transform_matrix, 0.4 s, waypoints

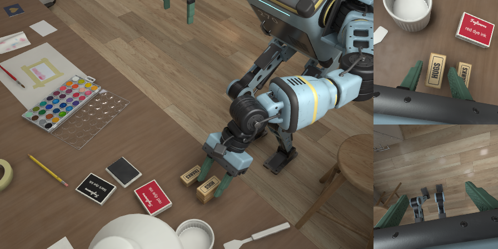R 473 -156 187, 0 0 -100, 0 -100 0, 110. L 779 341 49, 50 0 -86, 2 -100 1, 50. Camera 1155 691 820, -44 -52 -73, -76 65 0
right matrix: 1.000 -0.001 0.000 0.473 -0.001 -1.000 0.000 -0.156 0.000 0.000 -1.000 0.187; gripper: 0.110
left matrix: 0.864 0.016 0.504 0.779 0.021 -1.000 -0.003 0.341 0.504 0.013 -0.864 0.049; gripper: 0.050

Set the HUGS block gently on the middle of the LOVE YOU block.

left matrix: 0.863 0.016 0.505 0.779 0.021 -1.000 -0.003 0.341 0.504 0.013 -0.863 0.074; gripper: 0.090
